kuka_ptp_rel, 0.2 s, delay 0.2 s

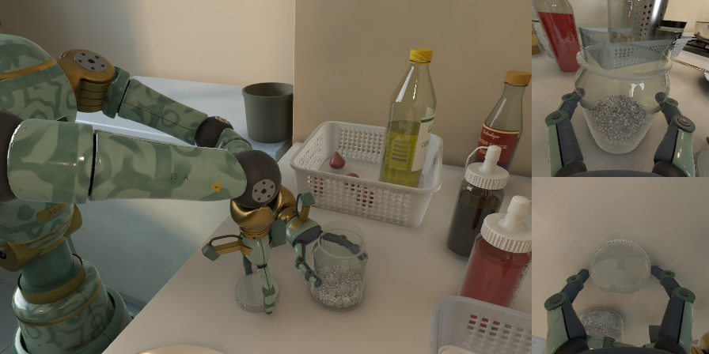R joints 106 7 -120 63 114 -70 -87, 490 -9 16, 0 1 -100, -72 69 0, 61, tips 0 -37 96, 0 35 97. L joints 60 32 -66 84 3 -19 149, 588 41 46, 85 -49 -17, -50 -87 0, 72, tips 0 42 97, 0 -41 97. Torso joints 356. Camera 657 -338 392, -36 80 -48, 91 40 -2

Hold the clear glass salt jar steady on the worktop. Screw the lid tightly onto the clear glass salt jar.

R: GRIP(42.1)
R: SET_thumb({thumb_x 0.0, thumb_y 5.5, thumb_z 1.0})
R: SET_index({index_x 0.0, index_y -8.7, index_z -0.1})
L: GRIP(55.9)
L: SET_thumb({thumb_x 0.0, thumb_y -5.9, thumb_z 0.9})
L: SET_index({index_x 0.0, index_y 9.8, index_z 0.8})
